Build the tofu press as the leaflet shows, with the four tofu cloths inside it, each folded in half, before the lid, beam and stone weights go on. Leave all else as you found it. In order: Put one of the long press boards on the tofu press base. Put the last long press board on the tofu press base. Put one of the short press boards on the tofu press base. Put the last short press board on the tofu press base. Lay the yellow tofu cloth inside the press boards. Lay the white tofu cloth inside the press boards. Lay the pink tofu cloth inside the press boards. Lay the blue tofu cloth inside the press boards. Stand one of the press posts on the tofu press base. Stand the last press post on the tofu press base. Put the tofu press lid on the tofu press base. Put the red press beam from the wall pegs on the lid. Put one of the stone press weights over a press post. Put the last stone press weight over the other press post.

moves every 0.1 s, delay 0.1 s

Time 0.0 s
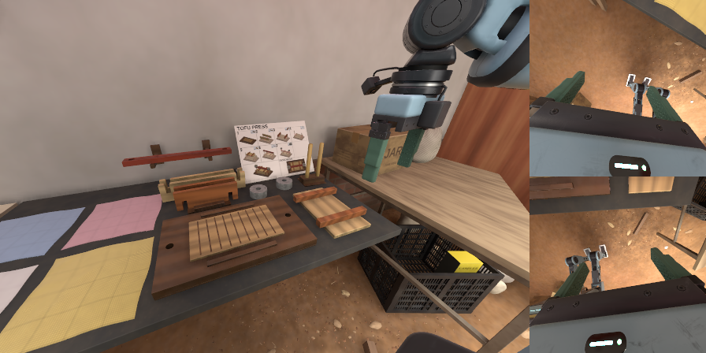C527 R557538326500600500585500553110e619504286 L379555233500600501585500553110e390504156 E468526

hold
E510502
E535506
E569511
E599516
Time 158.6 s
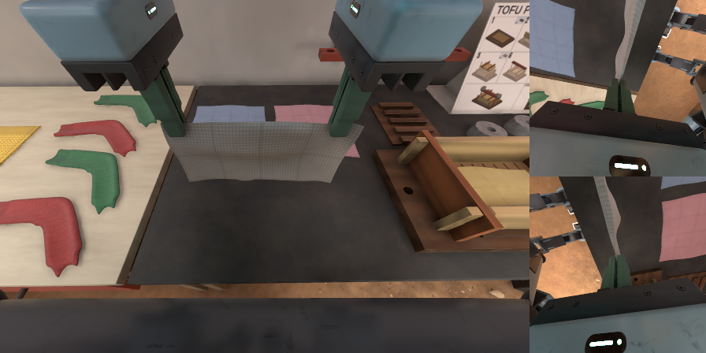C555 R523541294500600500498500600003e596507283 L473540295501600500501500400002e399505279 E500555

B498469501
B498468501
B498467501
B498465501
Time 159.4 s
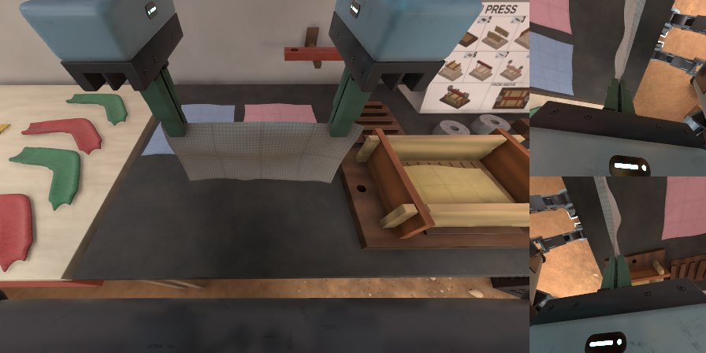C555 R523541294500600500498500600003e596507283 L473540295501600500501500400002e399505279 E500555

B497461501
B497460501
B498460501
B498460501
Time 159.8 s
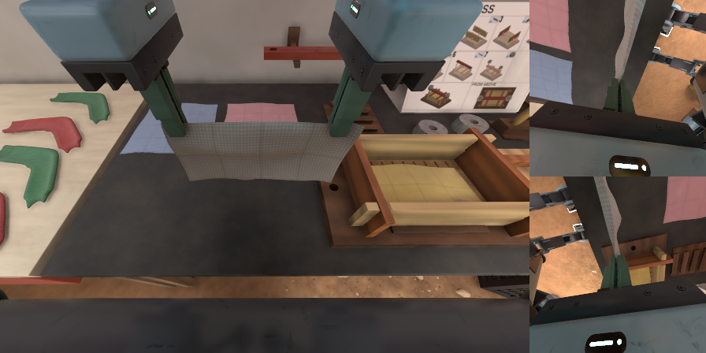C555 R523541294500600500498500600003e596507283 L473540295501600500501500400002e399505279 E500555

B497460501
B497460501
B498460501
B498461501
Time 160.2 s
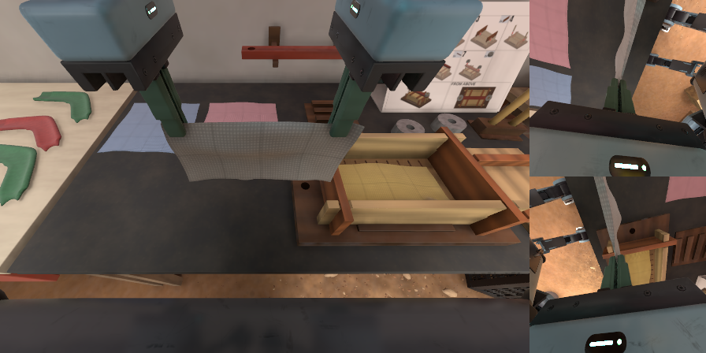C555 R523541294500600500498500600003e596507283 L473540295501600500501500400002e399505279 E500555

B498461501
B498461501
B497462501
B497463501
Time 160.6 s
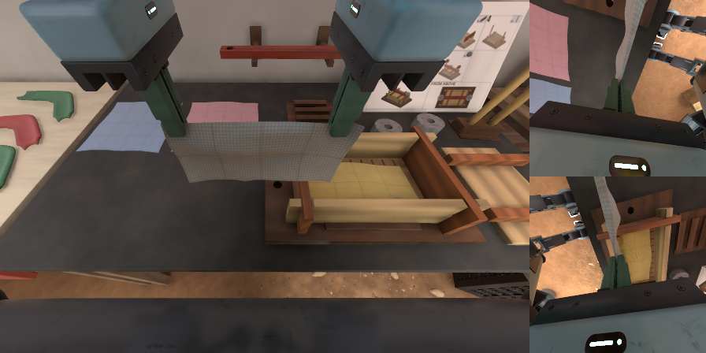C555 R523541294500600500498500600003e596507283 L473540295501600500501500400002e399505279 E500555

B498464501
B498465501
B498466501
B498467501
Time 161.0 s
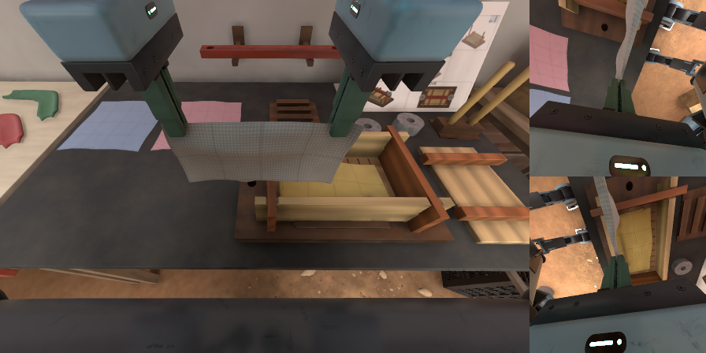C555 R523541294500600500498500600003e596507283 L473540295501600500501500400002e399505279 E500555

B498469500
B498470500
B498472501
B499474501
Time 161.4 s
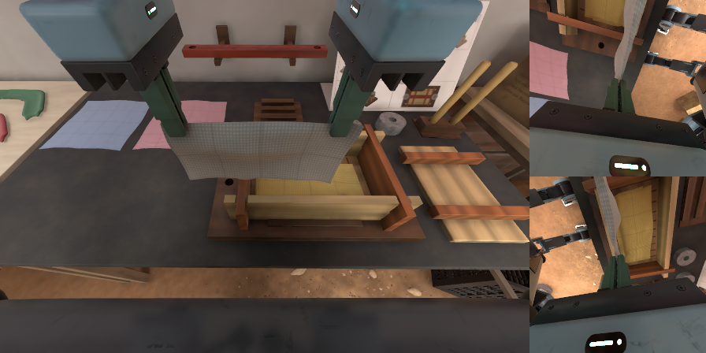C555 R523541294500600500498500600003e596507283 L473540295501600500501500400002e399505279 E500555

B499476501
B499477501
B498479500
B499481500
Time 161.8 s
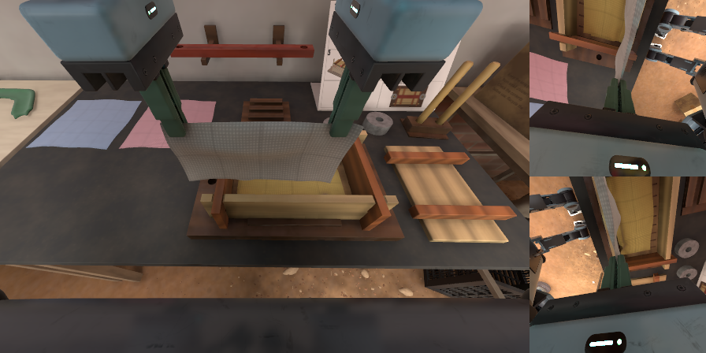C555 R523541294500600500498500600003e596507283 L473540295501600500501500400002e399505279 E500555

B499483500
B499485501
B499488501
B499490500
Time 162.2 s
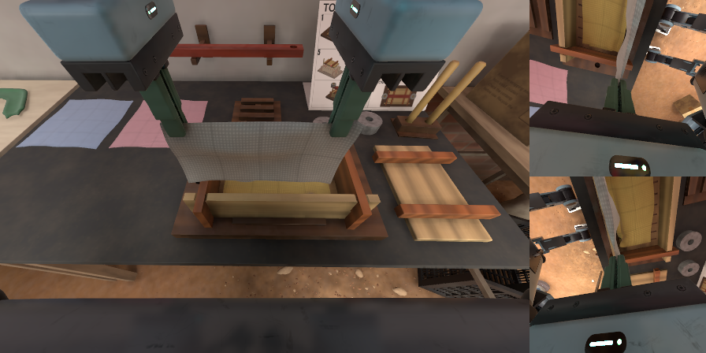C555 R523541294500600500498500600003e596507283 L473540295501600500501500400002e399505279 E500555

B500492500
B500495500
B500497500
hold
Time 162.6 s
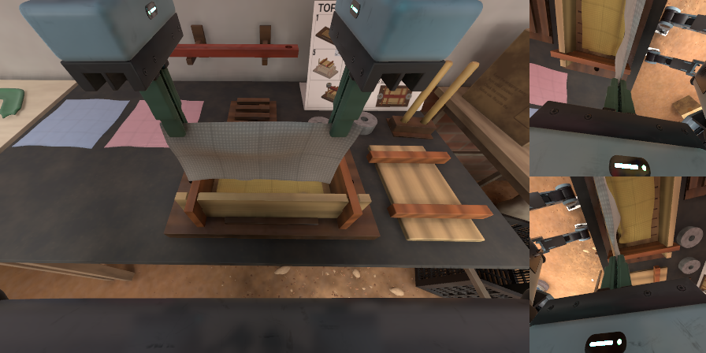C555 R523541294500600500498500600003e596507283 L473540295501600500501500400002e399505279 E500555

hold
hold
hold
hold
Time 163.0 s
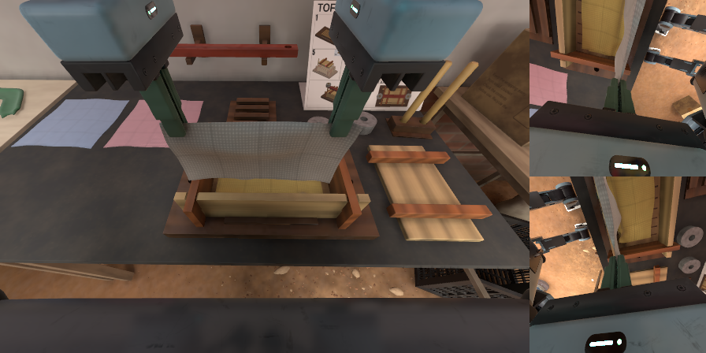C555 R523541294500600500498500600003e596507283 L473540295501600500501500400002e399505279 E500555

hold
R502501496498500500500 L502501496498500500500
R504502491496501500500 L504502492496501500500
R506503486494501500500 L506503488494501500500
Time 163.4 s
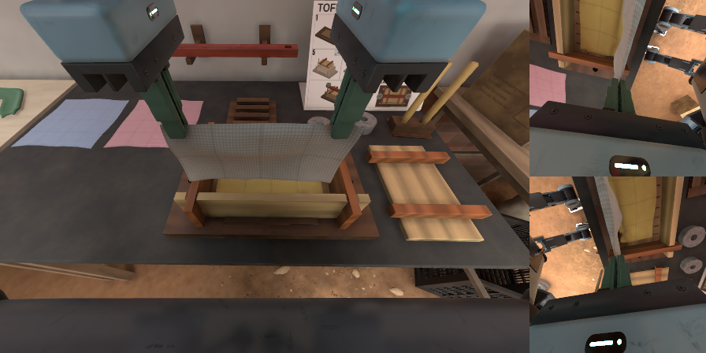C555 R523541292500600498498502600003e597507283 L473541293501600498501498400002e400505279 E500555

R508503483493501500500 L507503485493501500500
R508503483492501500500 L508503485492501500500
R508504483492501500500 L508503485492501500500
R506507487494501500500 L506506488494501500500
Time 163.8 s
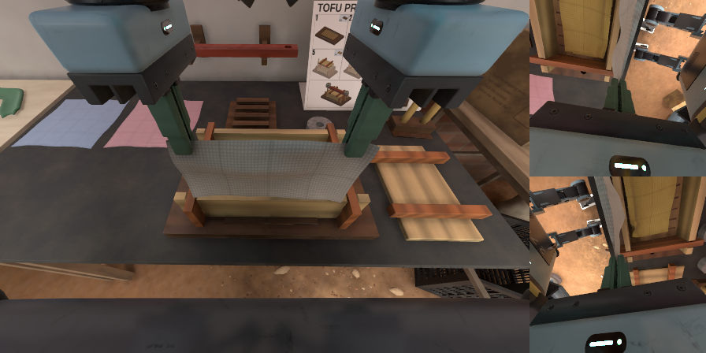C555 R527542285500599487500513599003e600509283 L477542287501599487499487401002e402506281 E500555

R504510491496501500500 L503510492496501500500
R502514495 L501514496
R501517498 L501517498
R500518500e503506501 L500518499e498506501
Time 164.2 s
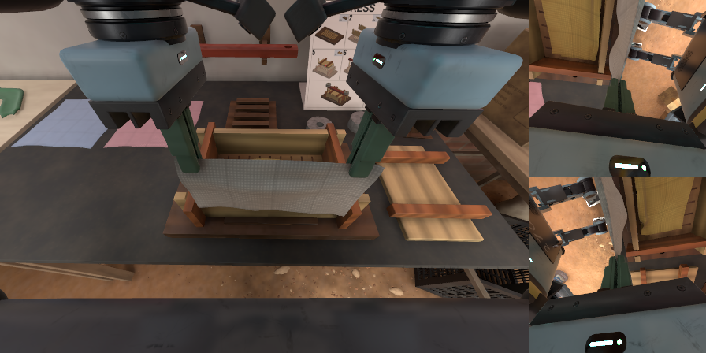C555 R528547282500598483501517598003e602512283 L478547284501598483498483402002e403509283 E500555

R500517501 L500517501e498505501
R500515504 L500515504
R500513508 L500513508
R500512512 L500512512
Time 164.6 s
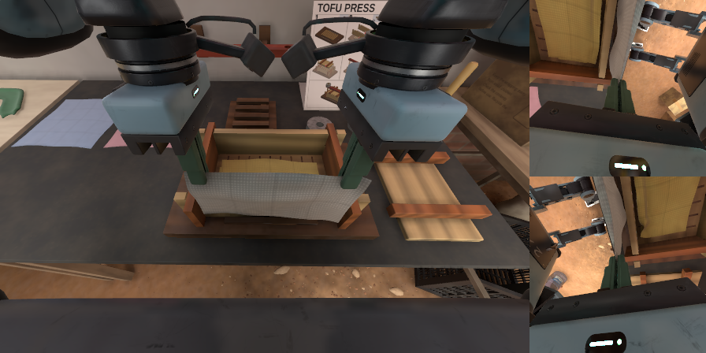C555 R528554283500598482501518598003e603515283 L478554285500598483498483402002e402512284 E500555

R500511514501499500500 L500511513501500500500
R501510514 L501510514
R501510514501500500500 L501510514
R501511515 L500510515501500500500
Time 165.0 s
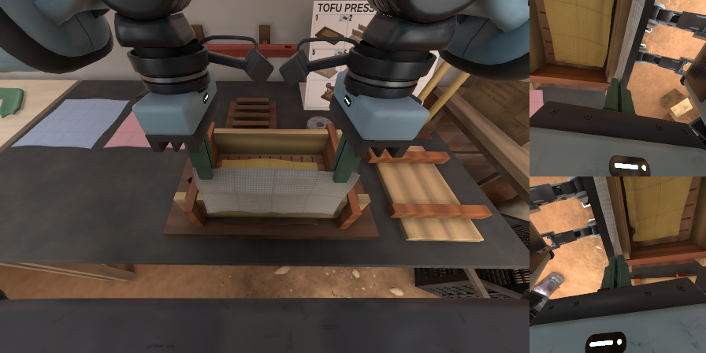C555 R528559289500599483500517599003e603519284 L478559291500599483498483401002e403515285 E500555

R500511515501500500500 L500511514
R500510514 L500511514501500500500
R500510514501500500500 L501510514e503502502
R500511514 L501510515501500500500
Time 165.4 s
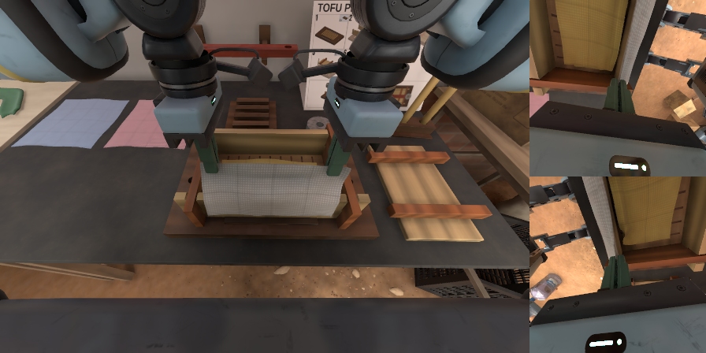C555 R528564295500599484501516599003e602522286 L478564297500599484498484401002e403518287 E500555

R500511514502500500500 L500510514
R500511515 L500511514501500500500
R500510515e499502501 L500511514502500500500
R501510514501500500500 L501511515
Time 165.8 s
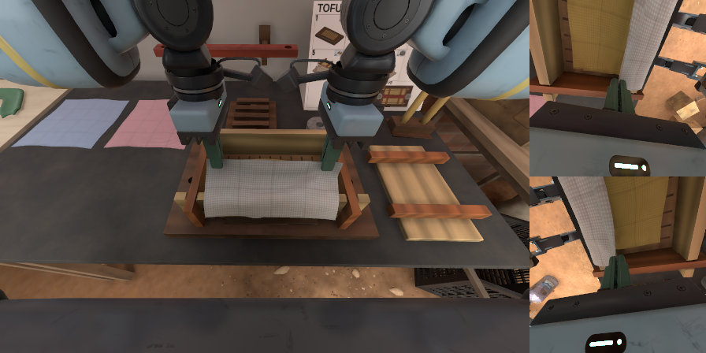C555 R528569301500599486501514599003e602525287 L478568304500599486498486401002e405520288 E500555

R501510514 L501511514
R500511514502500500500 L500510514501500500500
R500511514 L500510514
R500511514 L500511515501500500500
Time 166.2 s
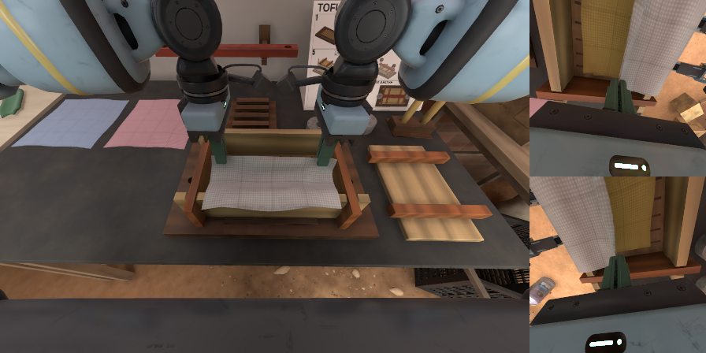C555 R528573308500599488501512599003e600526287 L478573310500599487498487401002e406523289 E500555

R501510514501500500500 L501511514501500500500
R501509513 L500509512502500500500
R500507510501500500500 L500507509
R500504505 L500504505
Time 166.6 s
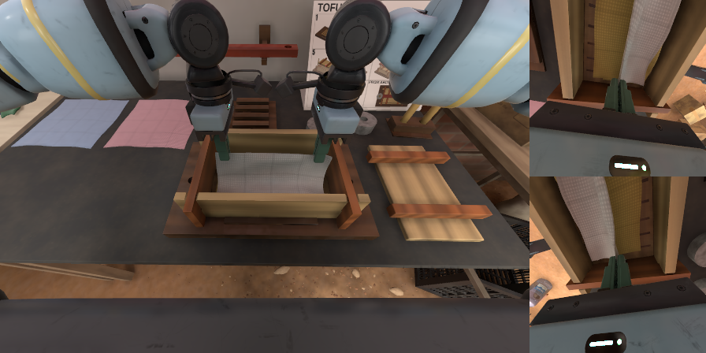C555 R529577313500599488501512599003e599529288 L478577316500599489498489401002e408526290 E500555

hold
R500500500
hold
L500500501
R500503503 L500503504
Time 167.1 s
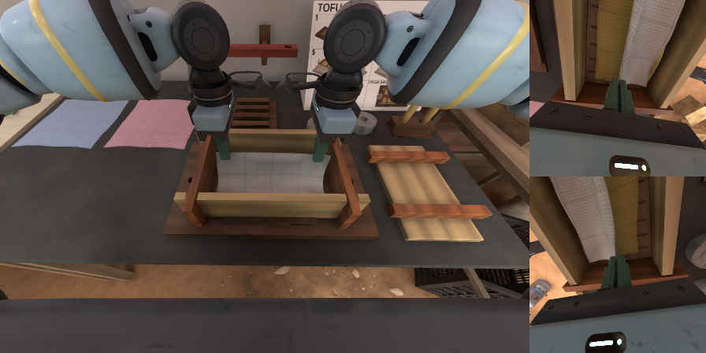C555 R529578314500599489501511599003e599529289 L479578317500599489498489401002e408526290 E500555

R500506507501500500500 L501506507e503500501
R500507510 L501508509501500500500
R500508511 L500507510
R500509510501500500500 L500508510501500500500
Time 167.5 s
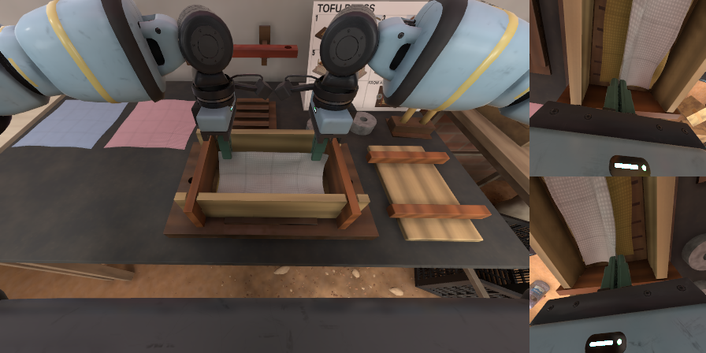C555 R528581318500599490501510599003e598531289 L479581320500600490498490401002e409527291 E500555

R501509509 L500509510
R501508508501500500500 L500510508501500500500
R500509507501500500500 L500509506
R500510505501500500500 L500509505501500500500
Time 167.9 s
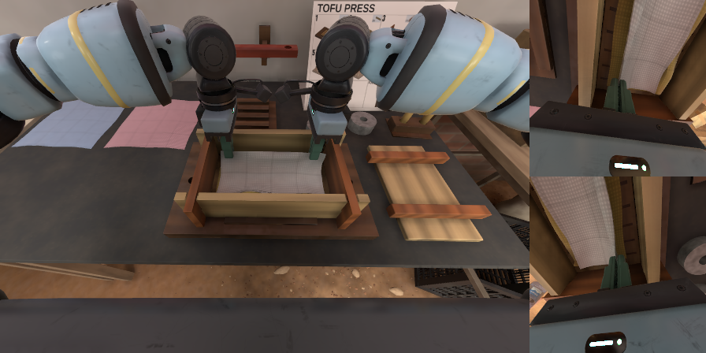C555 R529585321500600491501509600003e597533290 L479584324500600491498491400002e411529292 E500555

R500510504501500500500 L500510504501500500500
R500509504501500500500 L501510504501500500500
R500508503501500500500 L500508504
R500505502 L500505502
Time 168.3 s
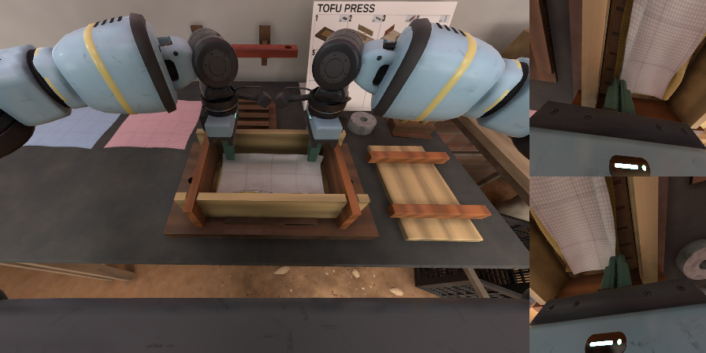C555 R529589323500600492501508600003e596535290 L479589326500600492498492400002e411532292 E500555

hold
hold
hold
R500500500500500500514 L500499500500500500514
hold
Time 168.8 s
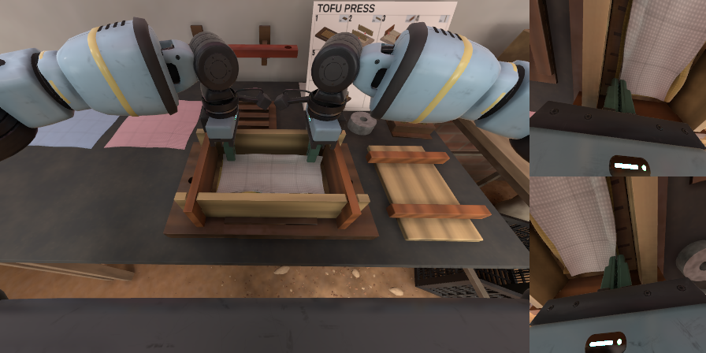C555 R529590323500600493501507600003e596536290 L479589326500600493498493400002e411532292 E500555

hold
hold
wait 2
R500495500 L500495500
R500489500501500500500e499490500 L500490500501500500500
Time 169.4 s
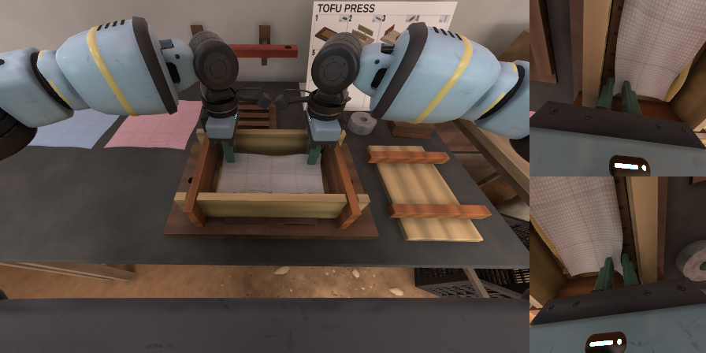C555 R529590323500600493501507600017e596536290 L479589326500600492498492400016e411532292 E500555

R500485501 L500486501
R500484500501500500500 L500484501501500500500e499488498
R500483500501500500500 L500483501501500500500
R500482501 L500483500501500500500
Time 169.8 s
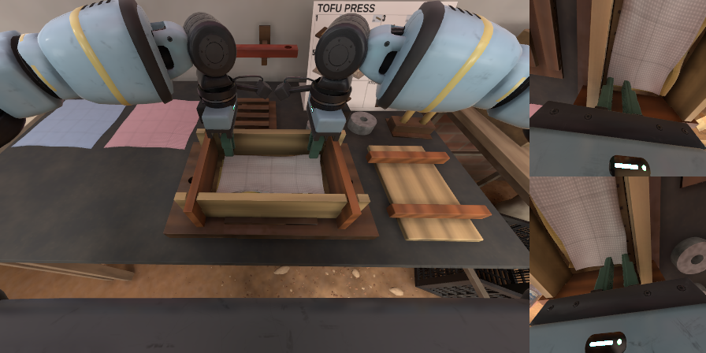C555 R529583324500600494501506600017e596532290 L479582326500600494498494400016e411529292 E500555

R500483501501500500500 L499483500501500500500
R499483501501500500503 L500483501501500500503
R500482501501500500500 L500482501501500500500
R500481501502500500507 L500481501502500500507
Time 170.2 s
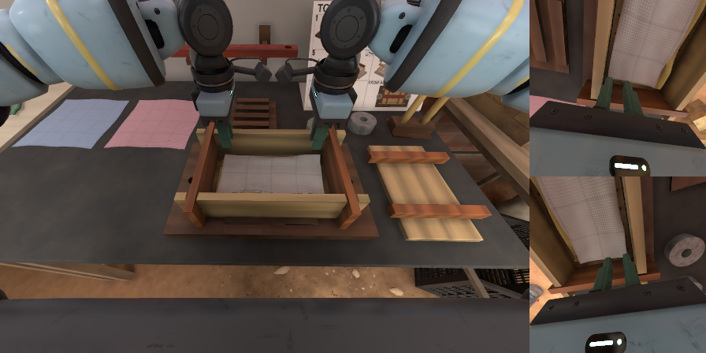C555 R528575324500600496501504600020e596528290 L479575326500600496498496400019e411525291 E500555

R500479501 L500479502
R500477502502500500504 L500477502502500500503
R500481502502500500500 L500481502502500500500
R500487501 L500487502502500500500
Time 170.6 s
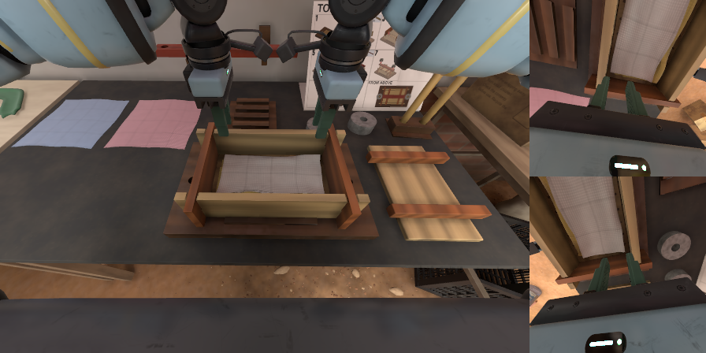C555 R529566325500600499501501600031e596524289 L479566327501600499498499400030e411521290 E500555

R500494501 L500494501
R500498501
hold
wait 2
B501503500
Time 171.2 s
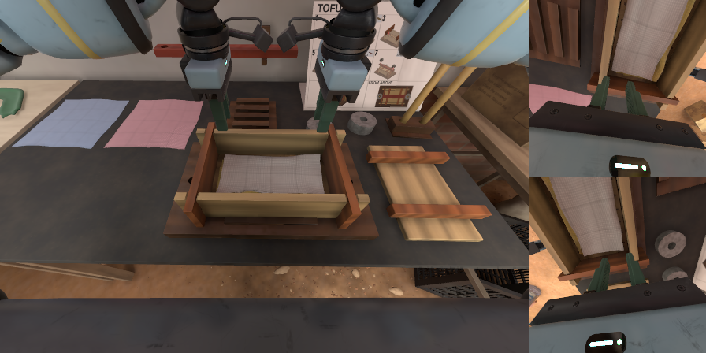C555 R529564325500600499501501600031e595522289 L479563327501600500498500400030e412519290 E500555

B502507500
B502510500
B503513500
B504516500
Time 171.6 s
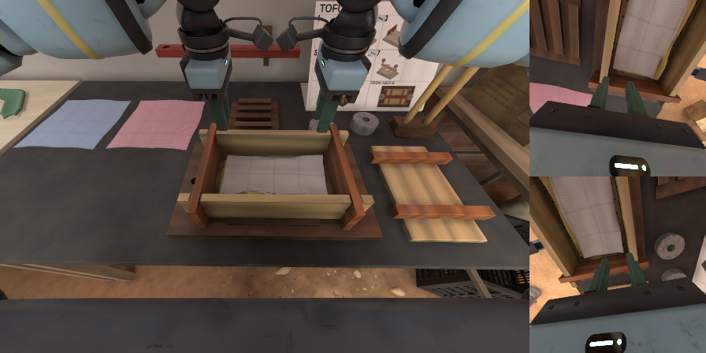C555 R529564325500600499501501600031e595522289 L479563327501600500498500400030e412519290 E500555

B505520500
B506523500
B507525500
B507527500
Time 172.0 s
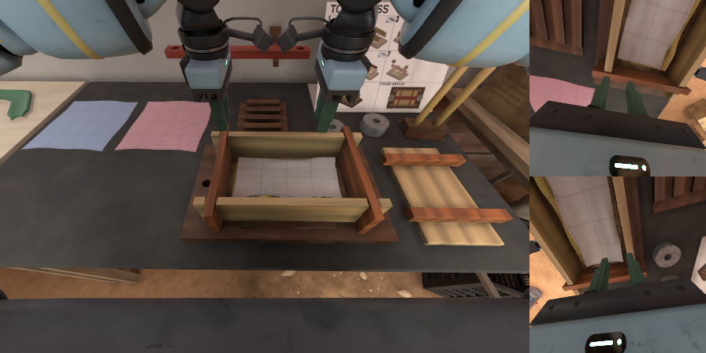C555 R528564325500600499501501600031e595522289 L479563327500600500498500400030e412519290 E500555

B507530500
B508532500
B509534499
B509535499
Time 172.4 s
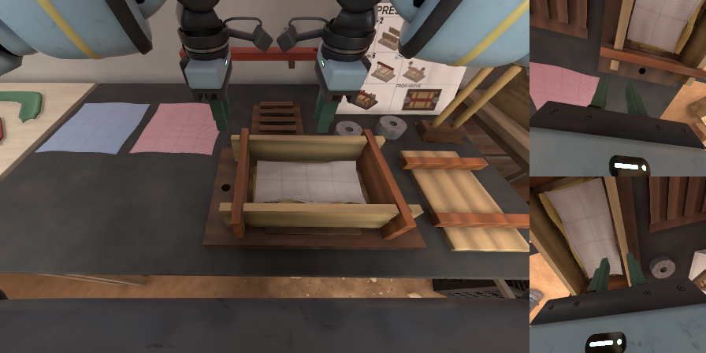C555 R529564325500600499501501600031e595522289 L479563327501600500498500400030e412519290 E500555

B509536500
B509537500
B510539500
B510539500
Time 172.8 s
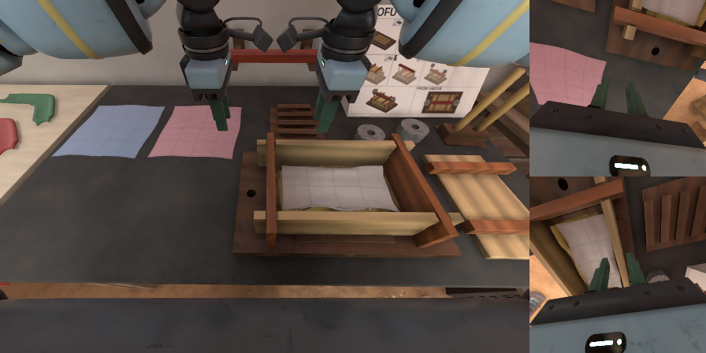C555 R529564325500600499501501600031e595522289 L479563327501600500498500400030e411519290 E500555

B510539500
B509539500
B509538500
B509537500
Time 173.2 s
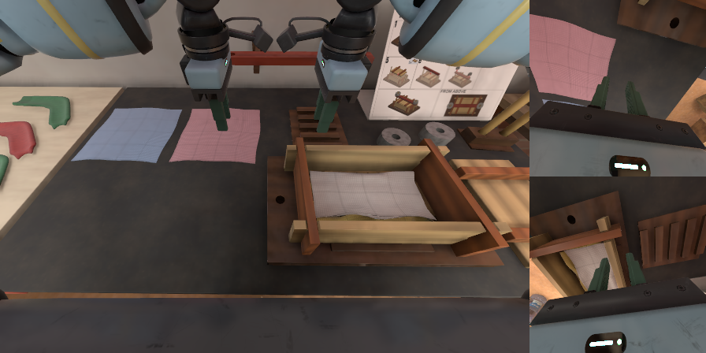C555 R529564325500600499501501600031e595522289 L479563327501600500498500400030e412519290 E500555

B510537500
B509535499
B509533499
B508532500
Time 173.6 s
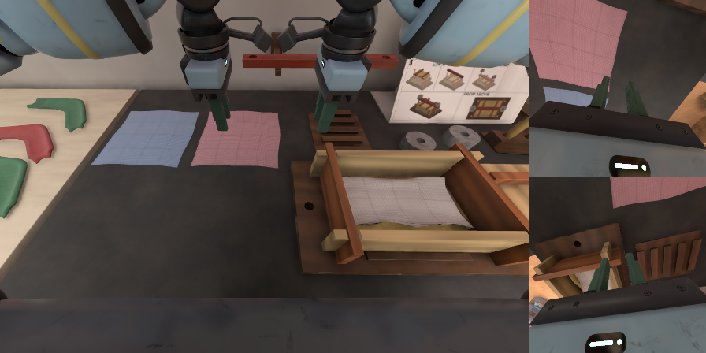C555 R529564325500600499501501600031e595522289 L479563327501600500498500400030e412519290 E500555

B507530500
B507527500
B506524500
B505522500
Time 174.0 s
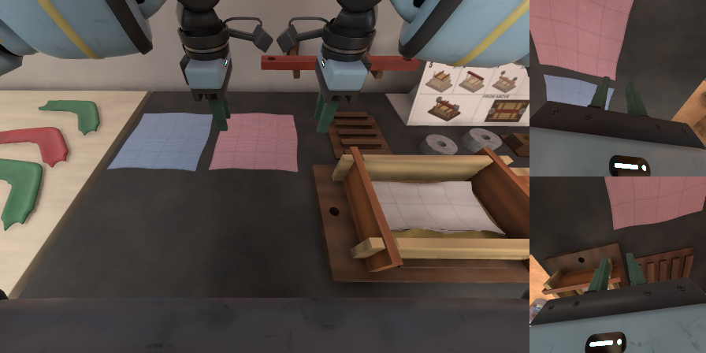C555 R529564325500600499501501600031e596522289 L479563327501600500498500400030e412519290 E500555

B505519500
B504516500
B503513500
B502509500
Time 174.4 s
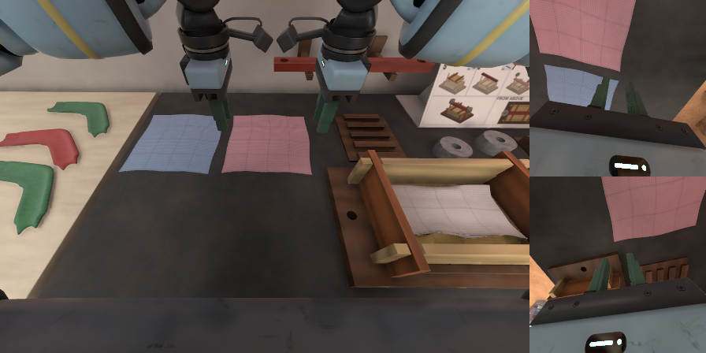C555 R529564325500600499501501600031e596522289 L479563327501600500498500400030e412519290 E500555

B502506500
hold
hold
hold
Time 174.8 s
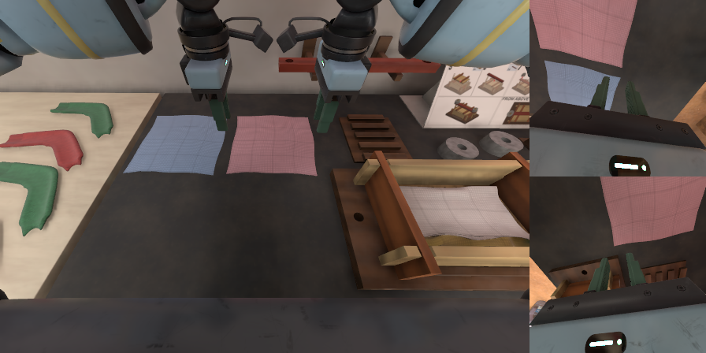C555 R529564325500600499501501600031e595522289 L479563327501600500498500400030e412519290 E500555

hold
hold
R500504505 L500504505
R501508510500500500503 L501508510500500500504
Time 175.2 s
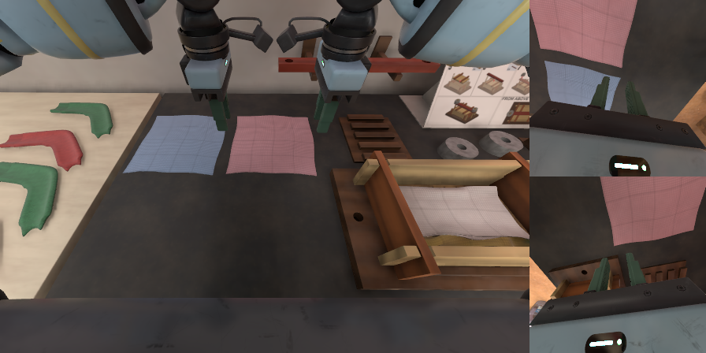C555 R529564325500600499501501600031e595522289 L479563327501600500498500400030e412519290 E500555

R501514516 L501514516
R501518520500501500504 L502518521500501500503
R502521523 L502521525
R502522525500501500503 L502522526500501500504
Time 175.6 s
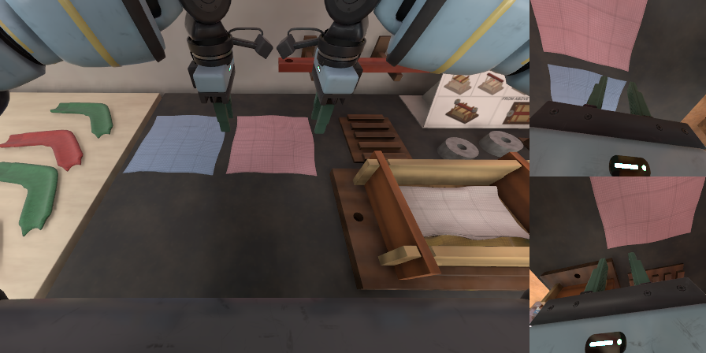C555 R529569332500600499501501600038e593526291 L479569334500600500498500400037e415523292 E500555

R502522526 L502522526
R502522525500501500503 L502522526500501500503
R502522524 L502522525e518509504
R501523522 L502523522
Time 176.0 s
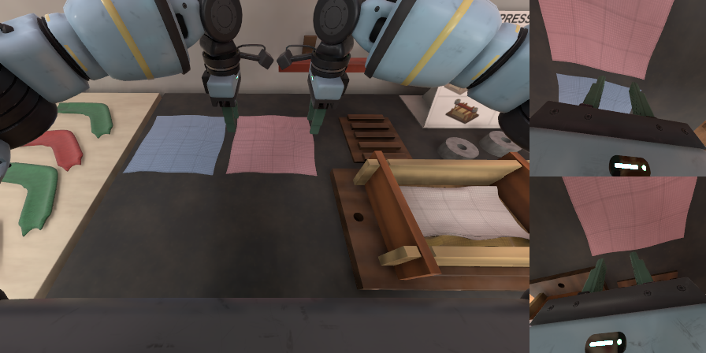C555 R530579342500600498503502600044e588531293 L480578345500600499496499400044e422529295 E500555

R501522516 L501521517
R501521511e495506501 L501521511
R500520507e496506501 L501520507501500500500
R500521503 L501522503
